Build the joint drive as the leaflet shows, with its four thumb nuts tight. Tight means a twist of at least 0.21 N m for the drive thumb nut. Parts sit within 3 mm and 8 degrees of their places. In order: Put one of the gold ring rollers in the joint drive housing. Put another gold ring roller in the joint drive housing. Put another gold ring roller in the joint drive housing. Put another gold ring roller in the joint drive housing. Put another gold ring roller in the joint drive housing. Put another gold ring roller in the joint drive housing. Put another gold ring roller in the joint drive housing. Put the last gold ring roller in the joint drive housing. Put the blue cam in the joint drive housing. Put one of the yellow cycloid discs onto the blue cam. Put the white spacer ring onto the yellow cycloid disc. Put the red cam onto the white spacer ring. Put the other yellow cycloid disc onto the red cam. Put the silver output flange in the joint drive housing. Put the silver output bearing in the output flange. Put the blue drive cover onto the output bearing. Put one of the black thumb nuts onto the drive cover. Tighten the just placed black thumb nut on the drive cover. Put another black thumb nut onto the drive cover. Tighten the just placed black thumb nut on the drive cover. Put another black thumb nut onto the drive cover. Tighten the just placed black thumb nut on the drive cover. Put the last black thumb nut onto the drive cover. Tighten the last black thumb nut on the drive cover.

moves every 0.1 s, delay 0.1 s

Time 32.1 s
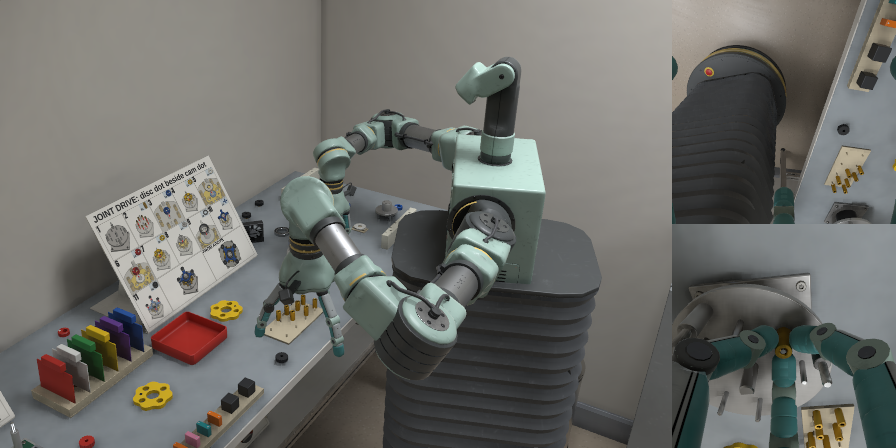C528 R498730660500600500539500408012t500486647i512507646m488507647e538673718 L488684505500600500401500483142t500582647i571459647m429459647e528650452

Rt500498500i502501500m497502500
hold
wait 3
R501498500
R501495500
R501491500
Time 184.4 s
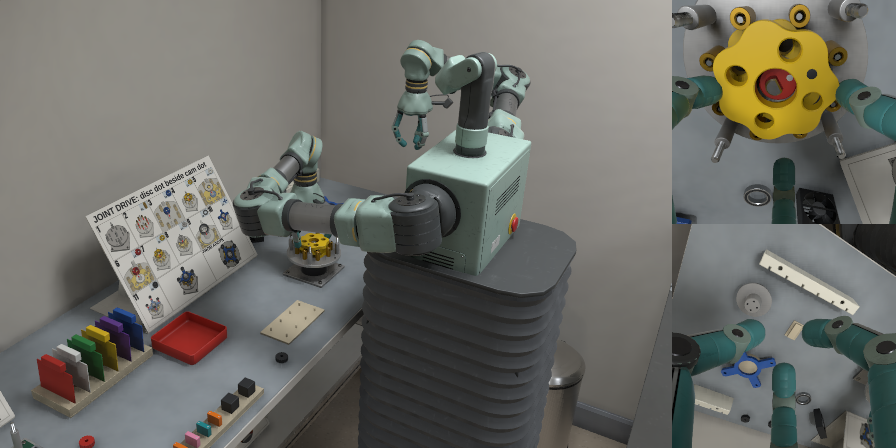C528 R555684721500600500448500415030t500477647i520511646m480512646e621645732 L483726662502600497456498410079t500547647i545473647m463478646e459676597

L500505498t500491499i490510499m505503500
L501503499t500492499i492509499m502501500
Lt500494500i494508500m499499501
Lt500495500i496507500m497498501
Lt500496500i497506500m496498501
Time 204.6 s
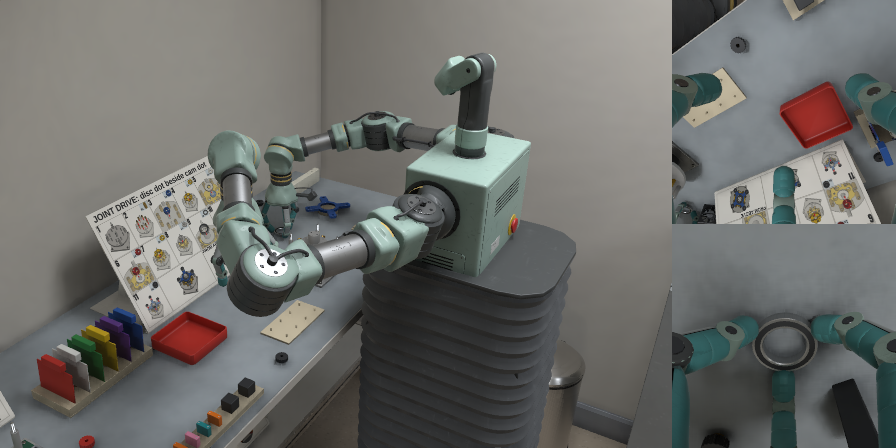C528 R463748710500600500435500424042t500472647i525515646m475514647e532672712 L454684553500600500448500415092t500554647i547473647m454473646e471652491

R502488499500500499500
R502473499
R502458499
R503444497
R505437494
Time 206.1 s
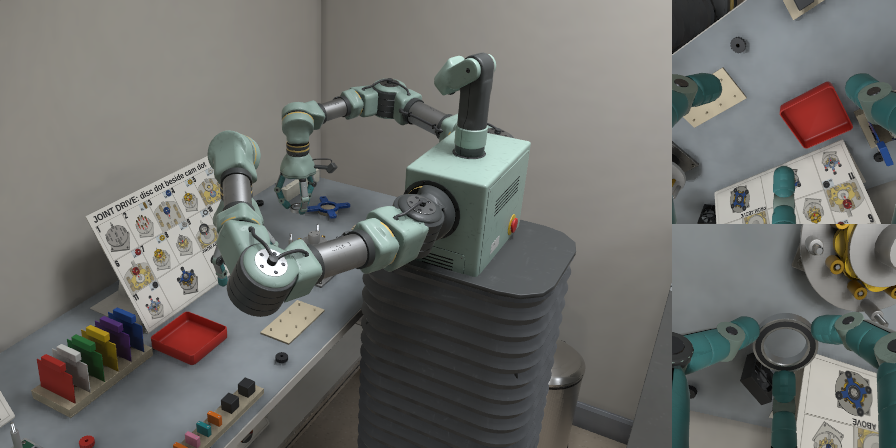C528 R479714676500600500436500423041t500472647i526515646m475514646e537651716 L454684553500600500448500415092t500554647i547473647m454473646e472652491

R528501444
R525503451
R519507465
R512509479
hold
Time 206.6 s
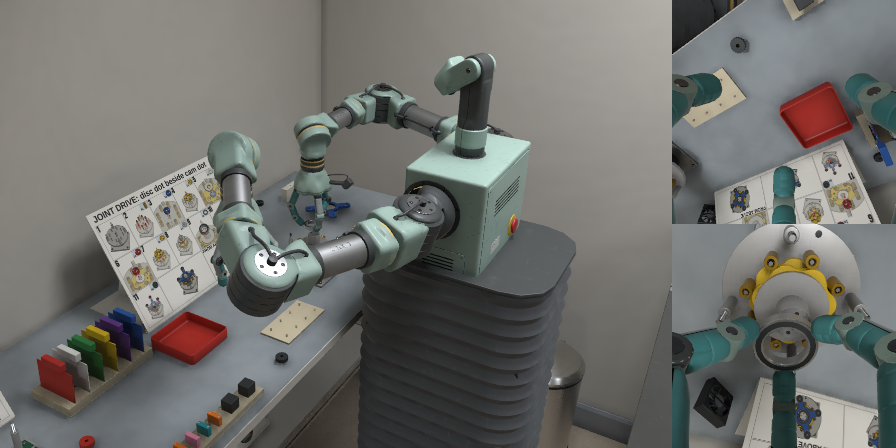C528 R487715658500600500436500423041t500472647i526515646m475514646e532653713 L454684553500600500448500415092t500554647i547473647m454473646e471652491

R503503497500499500500i493498498
hold
hold
hold
hold
R501499502
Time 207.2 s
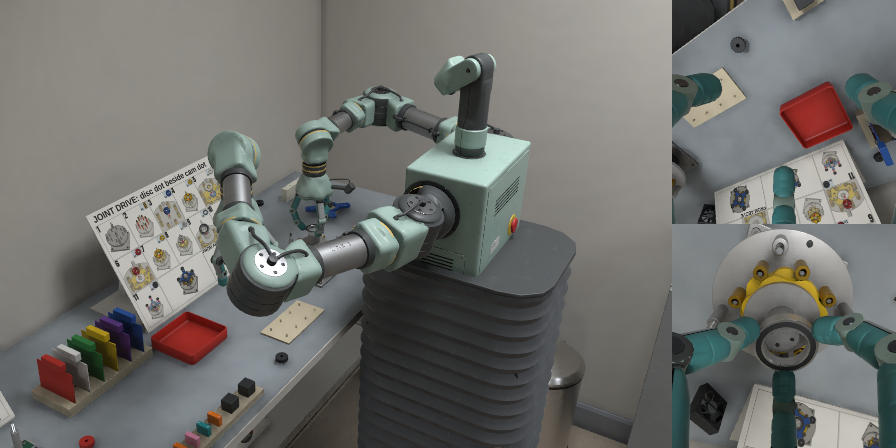C528 R488717657500600500436501423041t500473646i525515646m475514647e531654712 L454684553500600500448500415092t500554647i547473647m454473646e471652491

R501500503
R501502503
R502503502
R502504501
R502505500
R501505500
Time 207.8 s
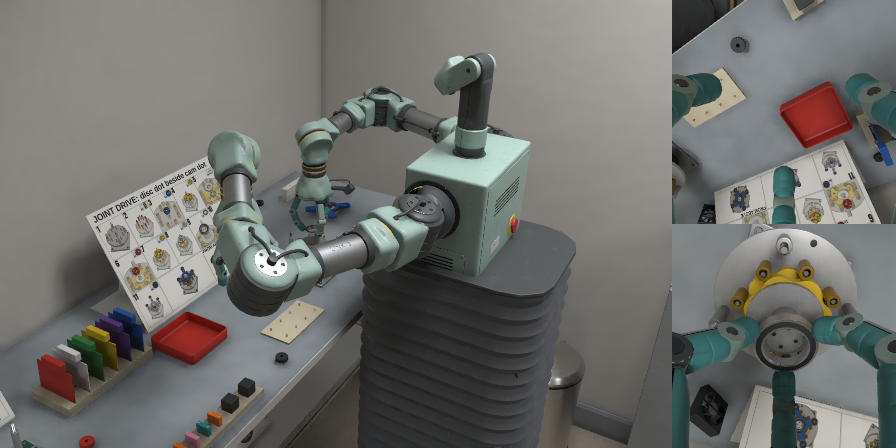C528 R488718658500600500436500423041t500473646i525515646m475514647e532655712 L454684553500600500448500415092t500554647i547473647m454473646e471652491

R501506500
R501505500
R501505500
R501505500
R501505500
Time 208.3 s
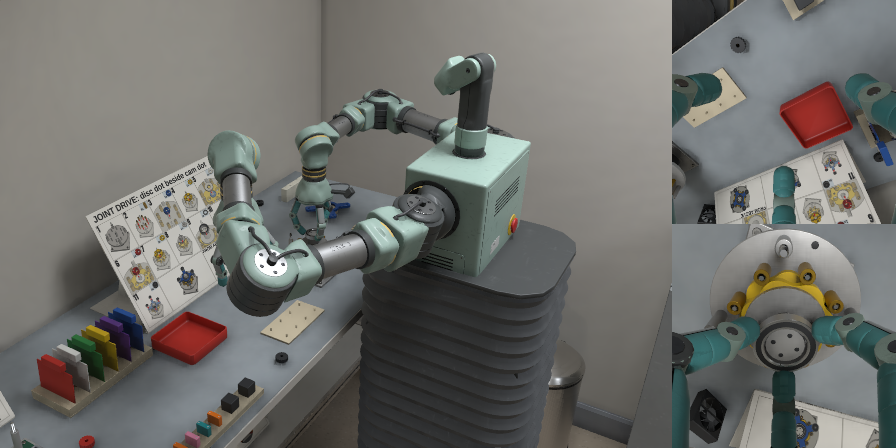C528 R488721658500600500436501423041t500473646i525515646m475514647e531657712 L454684553500600500448500415092t500554647i547473647m454473646e471652491

R502505500
R502505500
R502506500
R502505501
hold
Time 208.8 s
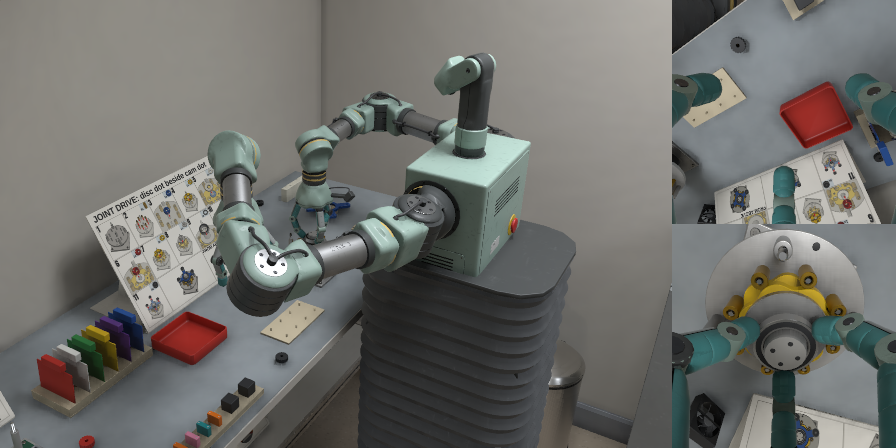C528 R488723657500600500436500423041t500473646i525516646m475514647e531659712 L454684553500600500448500415092t500554647i547473647m454473646e471652491

R501501501
hold
hold
hold
Rt500503499i496497499m505498499
Rt500501500i499499500m502499500
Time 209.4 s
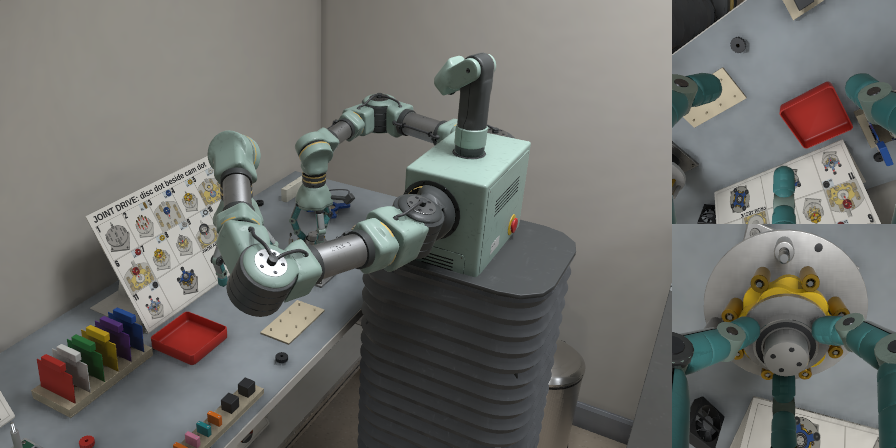C528 R488724658500600500436500423041t500473646i525516646m475514647e531659712 L454684553500600500448500415092t500554647i547473647m454473646e471652491

Rt500499500i501500500m499500500
Rt500498500i502501500m498501500
Rt500497500i503502500m497501500
Rt500496500m497502500
Rt500496500
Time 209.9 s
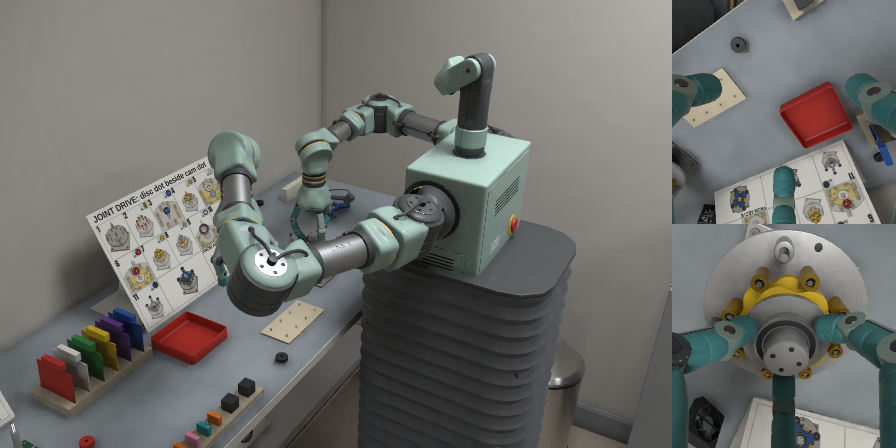C528 R488724658500600500436500423046t500471647i527516647m473516647e531659712 L454684553500600500448500415092t500554647i547473647m454473646e471652491

hold
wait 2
R502498500i500499500
R502493500
R502488500
R502484500
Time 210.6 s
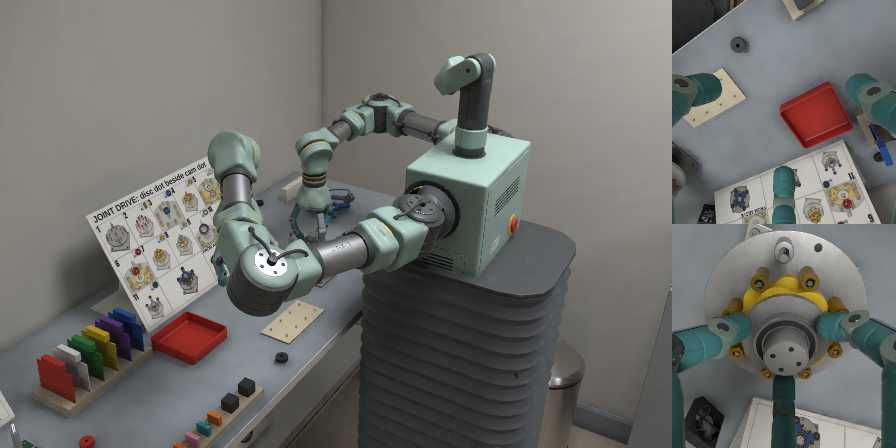C528 R488724658500600500436500423051t500467647i529517647m470517647e531659712 L454684553500600500448500415092t500554647i547473647m454473646e471652491

R502482502
R503479510
R503476522t500496500i503502500m497502500
R505480541t500494500i505503500m495503500
R507487558t500497500i503502500m498501500
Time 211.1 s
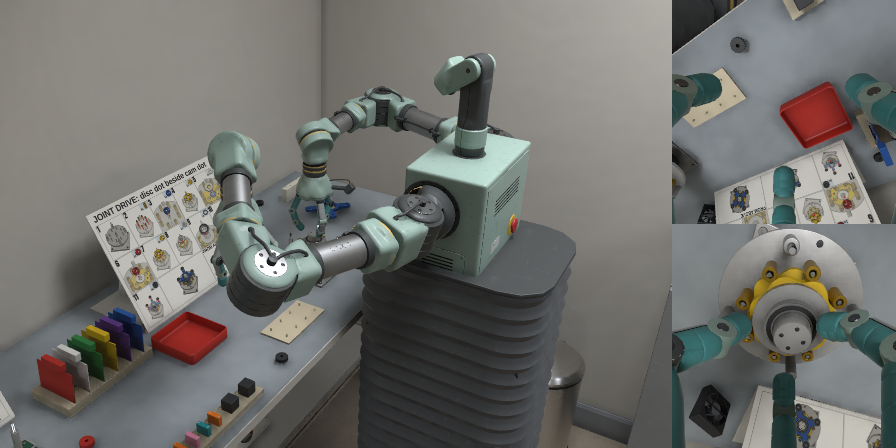C528 R488717660500600500437500423052t500466647i529517647m470517647e533654714 L454684553500600500448500415092t500554647i547473647m454473646e471652491

R508494570t500493500i507504500m494504500
R509498574t500497500i503502500m497502500
R509499575t500491500i508505500m492505500
R508499575t500497500i503502500m497501500
R508498575500500501500t500490500i508505500m492505500
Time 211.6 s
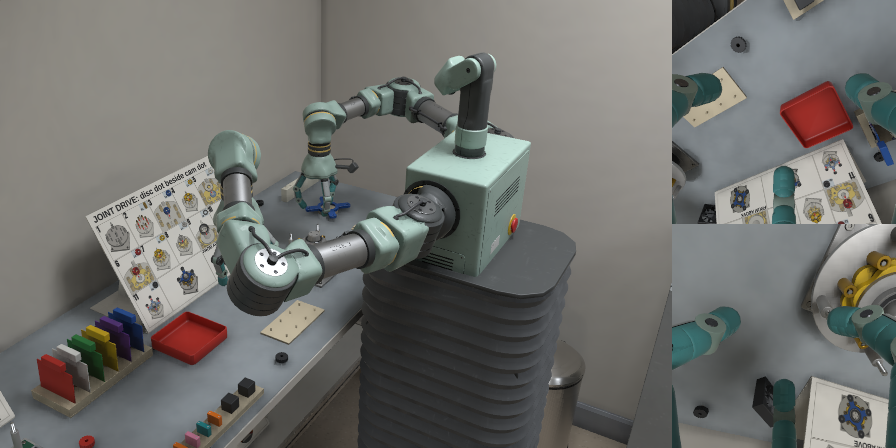C528 R491714685500600500436500423068t500458647i536521647m464521647e549651725 L454684553500600500447500415092t500554647i547473647m454473646e471652491

R509499575t500497500i503502500m497502500
R509499575t500490500i509505500m491505500
R509499575t500497500i503502500m497502500
R509499575t500489500i510505500m490505500
R509500575t500496500i504502500m496502500
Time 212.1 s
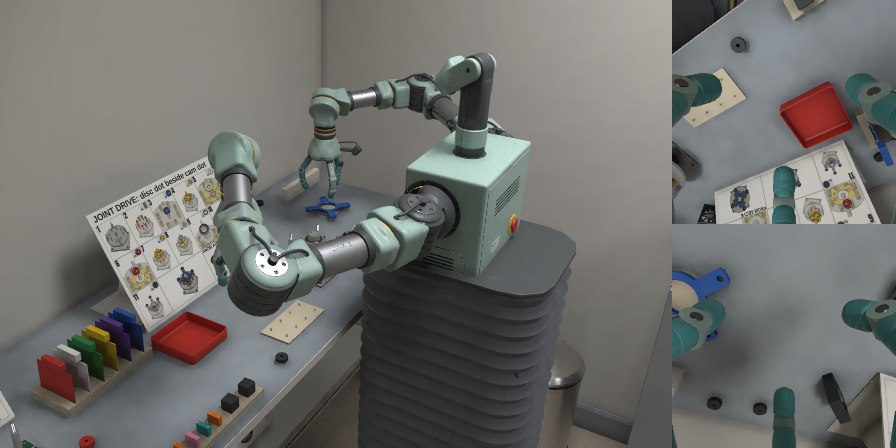C528 R494714715500600499437499423089t500447647i545526647m455526647e563651731 L454684553500600500448500415092t500554647i547473647m454473646e472652491

R508507570t500489500i510506500m490506500
R507513562t500497499i503502499m496502499
R506518544t500490499i509505499m491505499
R504519527
R503513511t500494500i506503500
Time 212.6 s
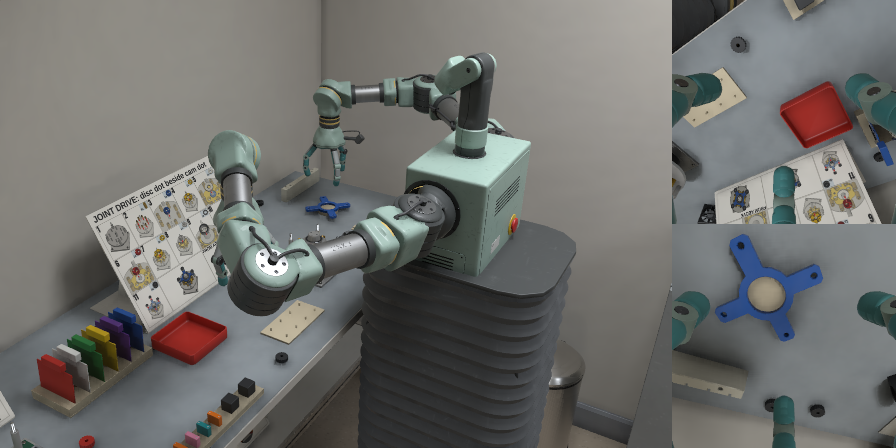C528 R497718743500600499436499423113t500435646i556532647m444532647e567654733 L454684553500600500448500415092t500554647i547473647m454473646e472652491

hold
R501501500m499501500
hold
hold
hold
hold
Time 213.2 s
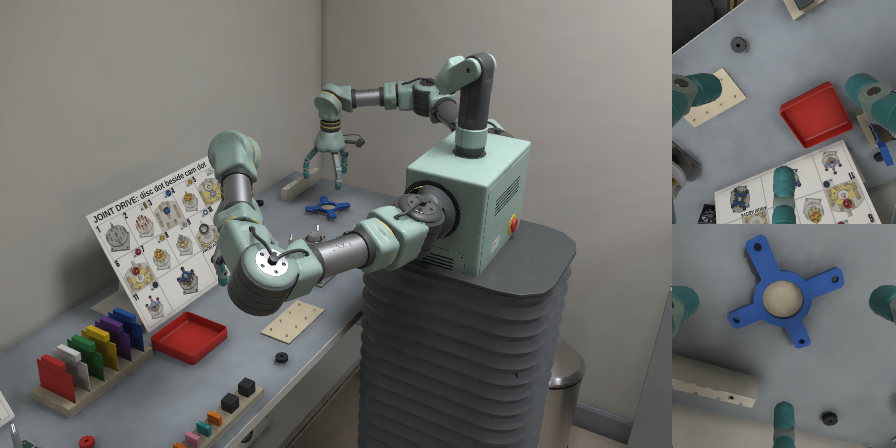C528 R497721745500600500436499423122t500431646i560534647m441534647e567655733 L454684553500600500448500415092t500554647i547473647m454473646e472652491

hold
hold
R501499498
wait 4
R500502499500499499500
R499508498501498499500
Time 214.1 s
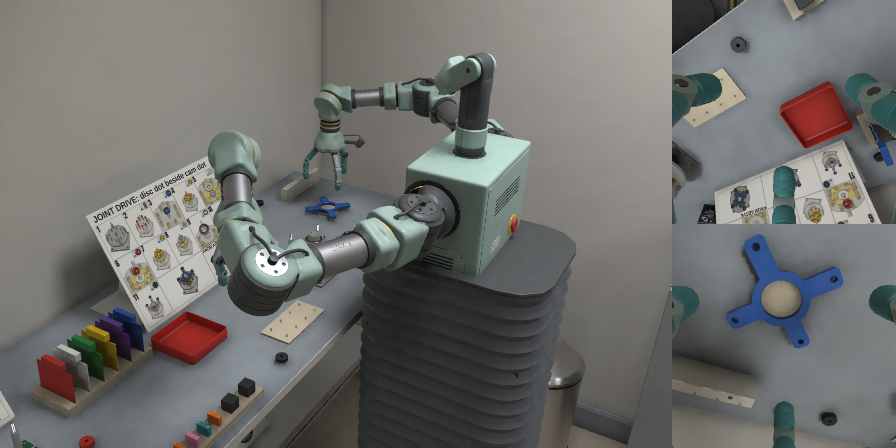C528 R497721744500600500436499423122t500431646i560534647m441534647e567655733 L454684553500600500448500415092t500554647i547473647m454473646e472652491

R497518495501495499500
R496528492501493500500
R494537489500490500500e488519497
R493543489500489500500e486522495
R494544491500491500500e486522494
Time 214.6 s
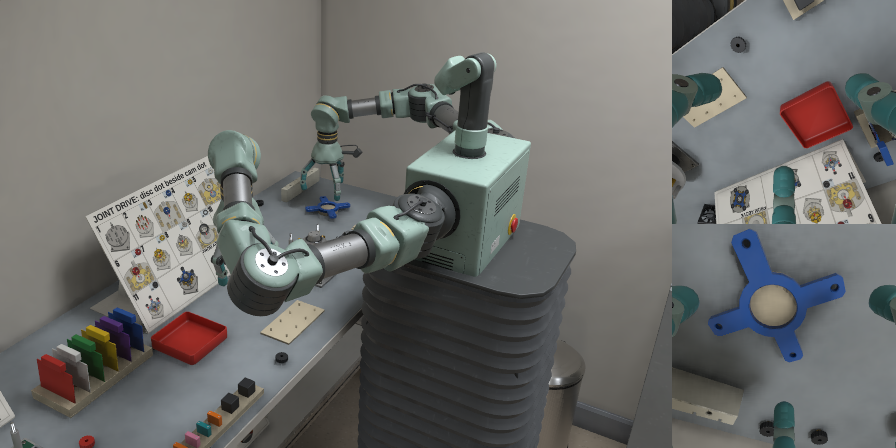C528 R495731742501600500443501418122t500431646i560534647m441534647e565659732 L454684553500600500448500415092t500554647i547473647m454473646e472652491

R496541494
R499531496500497501500
R501522499500499501500
R502512499
R501505500
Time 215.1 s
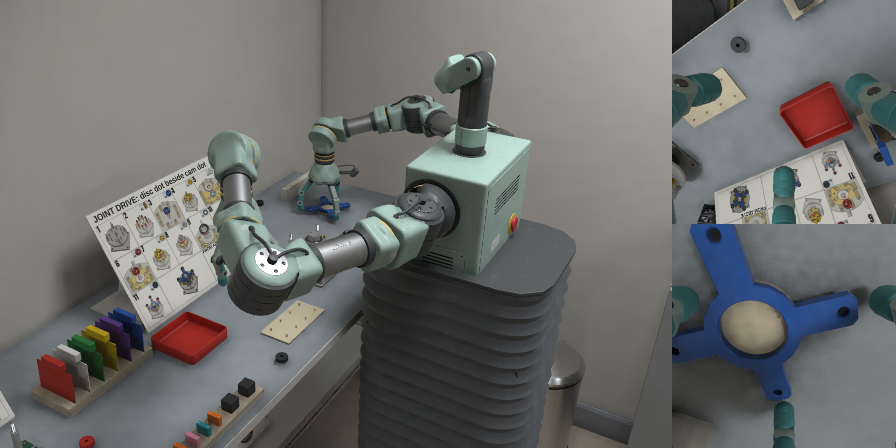C528 R494745740501600500449500414122t500431646i560534647m441534647e561667731 L454684553500600500448500415092t500554647i547473647m454473646e472651490

hold
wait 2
Rt500505500i496498500m504498500
Rt500506500i495498500m504497500
Ri495498500m504497500
Ri495497500m504497500
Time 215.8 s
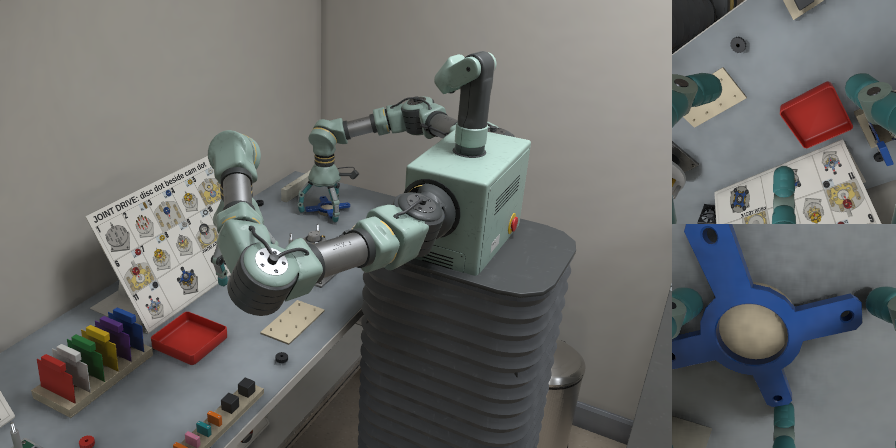C528 R494746740500600500449500414115t500435646i557533646m443533647e561667731 L454684553500600500448500415092t500554647i547473647m454473646e472651490

Ri495497500m505498500
Rt500497500i495497500m501500500
Rt500500501i498498501m503499501
Rt500505501i494496501m507496501
Rt500509501i489494501m512493501
Rt500510500i488493500m513492500
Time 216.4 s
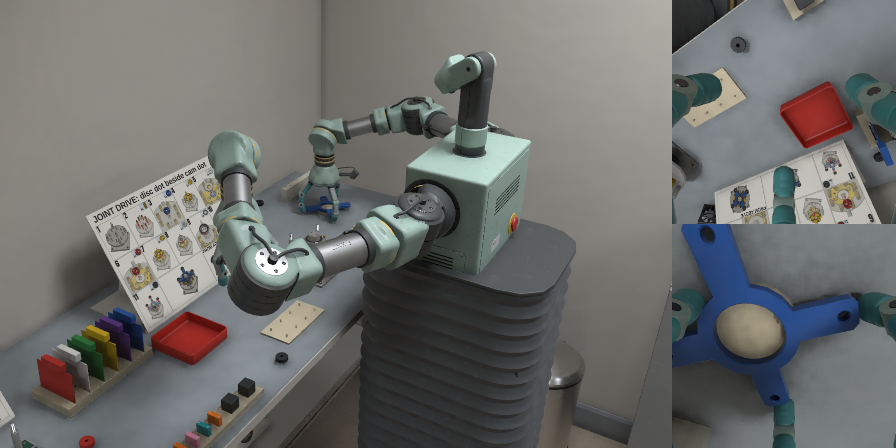C528 R494746740500600500449500414108t500436647i552530647m447531647e561667731 L454684553500600500448500415092t500554647i547473647m454473646e472651490

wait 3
R502493500m511493500
R502484500
R501468500
R501454498
R501441494
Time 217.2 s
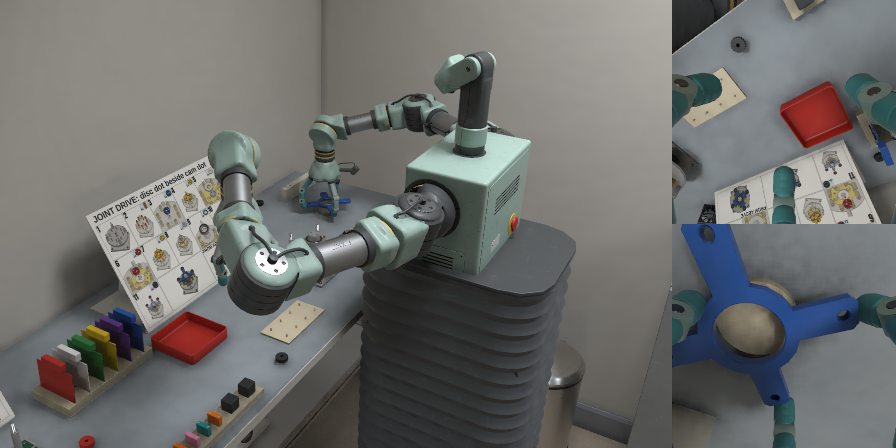C528 R494741740500600500449500414106t500436647i551529647m448531647e562665731 L454684553500600500448500415092t500554647i547473647m454473646e472651490

R501435488500499500500
R501437476500494500500
R501445463500488500500
R501462449500479500500
R500477439500473500500
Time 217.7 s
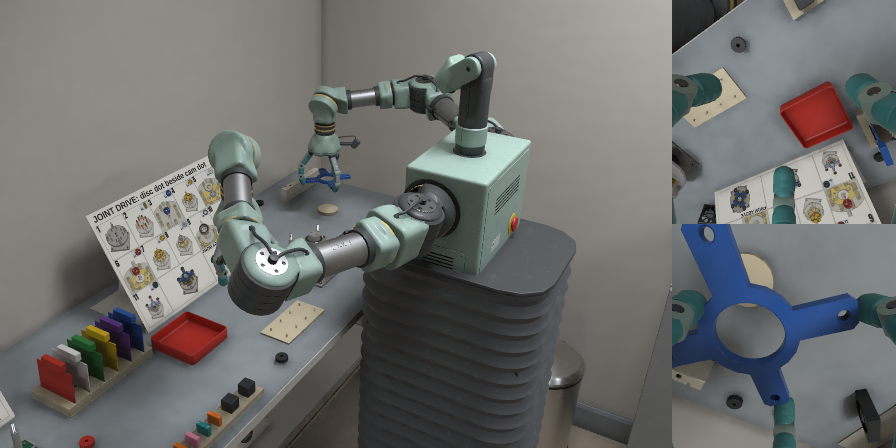C528 R493718732500600500455500411106t500436647i551529647m448531647e564652732 L454684553500600500448500415092t500554647i547473647m454473646e472651490

R500490432499471499500
R500495429499471500500
R500498428499472500500
R500498428500472500500
R500499428500472500500
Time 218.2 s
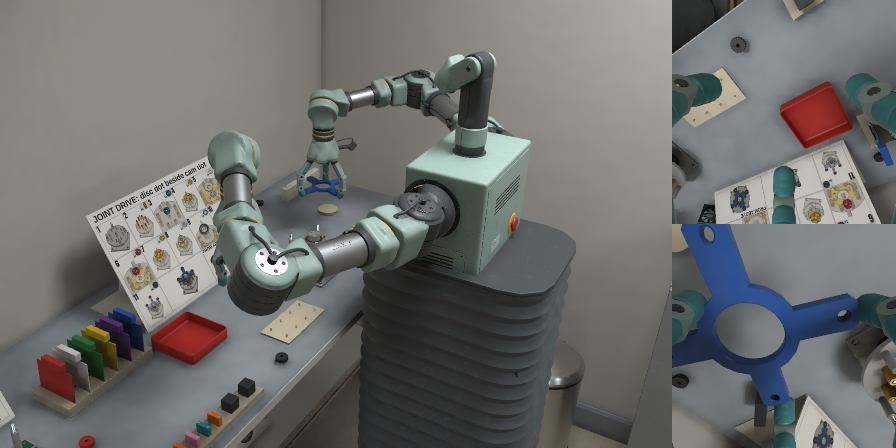C528 R492714702500600500496500400106t500436647i551529647m448531647e558648729 L454684553500600500448500415092t500554647i547473647m454473646e472651491

R501499428500472500500
R501499428499472500500
R501499428499472500500
R500498429499472500500
R500499430500473500500
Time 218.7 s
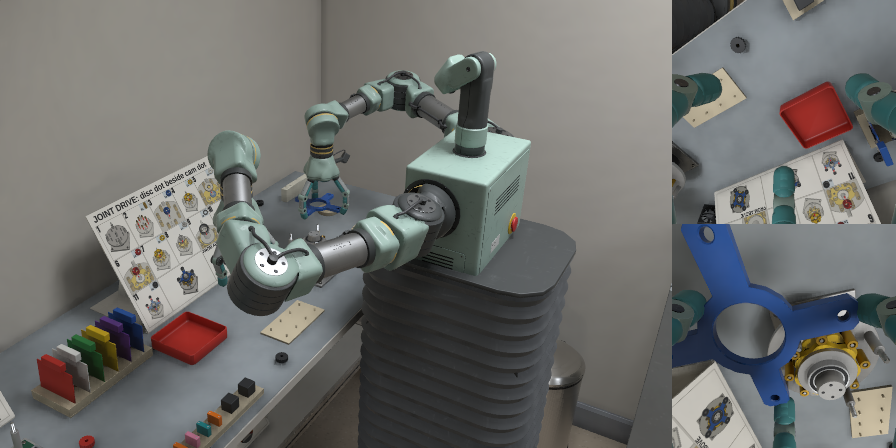C528 R492714674500600500535500406106t500436647i551529647m448531647e544647721 L454684553500600500448500415092t500554647i547473647m454473646e472651491

R501501436500474500500
R501505444500478500500
R501509461499484500500
R501512477
R502509490
